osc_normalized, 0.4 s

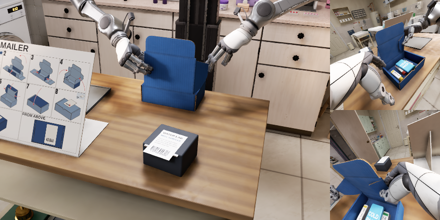R 637 -20 938, -6 82 -56, 100 5 -4, 1, tips 16 37 133, 23 54 134, 6 54 135, -11 47 60. L 527 201 941, -8 -36 -93, -92 39 -7, 93, tips 10 4 134, 25 -106 135, 7 -105 135, -10 -43 71. Base. Camera 1654 341 1410, -82 -24 -51, -29 96 1

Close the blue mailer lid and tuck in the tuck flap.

[0.002, 0.000, -0.001, 0.000, 0.000, 0.000, 1.00, -0.006, 0.000, 0.000, 0.000, 0.000, 0.000, 0.000, 0.000, 0.000, 0.000, 0.000, 0.000, 0.555, 0.007, 0.089, -0.150, 0.115, 0.248, -0.99, 0.003, 0.008, 0.000, 0.000, -0.010, 0.000, 0.001, -0.013, 0.001, 0.000, 0.000, 0.000, 0.000, 0.000, 0.000]
